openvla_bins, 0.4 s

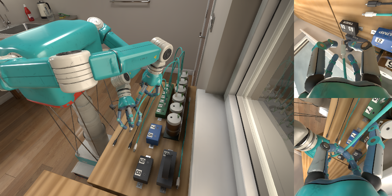R 3 -17 658, -20 72 66, 78 52 -33, 0, tips 0 -6 112, 77 0 122, 0 8 111, -75 0 122. L -68 118 637, 25 95 -17, -23 23 95, 39, tips 0 26 123, 26 0 123, 0 -26 123, -27 0 123. Base. Camera 672, -4 -75 -66

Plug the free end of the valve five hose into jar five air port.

128 128 128 128 128 128 0 128 128 128 128 128 128 128 128 128 128 128 128 128 129 129 128 128 128 45 128 123 128 123 128 128 128 133 128 134 128 128 128 128 128
